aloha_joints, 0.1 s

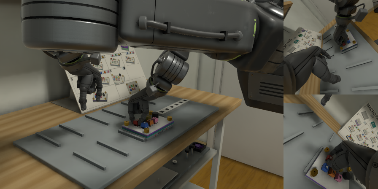R joints 97 -3 -115 110 54 -81 123, 404 96 48, 0 0 -100, 100 -2 0, 0, tips 12 35 102, 14 58 107, 5 37 54, -9 35 48, -18 35 44. L joints 115 72 -122 113 119 -50 -44, 444 243 140, 0 0 -100, -32 95 0, 41, tips 12 -3 104, 12 -76 105, 6 -36 62, -8 -33 56, -18 -33 50. Torso joints 669. Base. Camera -41 673 361, 58 -76 -30, -79 -61 3
[2.003, 1.255, -2.121, 1.973, 2.072, -0.876, -0.760, 0.50, 0.012, -0.003, 0.104, 0.012, -0.076, 0.105, 0.006, -0.036, 0.062, -0.008, -0.033, 0.056, -0.018, -0.033, 0.050, 1.694, -0.048, -2.014, 1.913, 0.936, -1.414, 2.150, 0.00, 0.012, 0.035, 0.102, 0.014, 0.058, 0.107, 0.005, 0.037, 0.054, -0.009, 0.035, 0.048, -0.018, 0.035, 0.044, 0.669, 0.000, 0.000, 0.000]

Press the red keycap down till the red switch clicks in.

[2.001, 1.249, -2.120, 1.965, 2.077, -0.877, -0.764, 0.50, 0.012, -0.003, 0.104, 0.012, -0.076, 0.105, 0.006, -0.036, 0.062, -0.008, -0.033, 0.056, -0.018, -0.033, 0.050, 1.684, -0.047, -2.026, 1.892, 0.929, -1.400, 2.141, 0.00, 0.016, 0.059, 0.088, 0.015, 0.042, 0.103, 0.005, 0.038, 0.053, -0.009, 0.036, 0.047, -0.018, 0.035, 0.044, 0.669, 0.000, 0.000, 0.000]
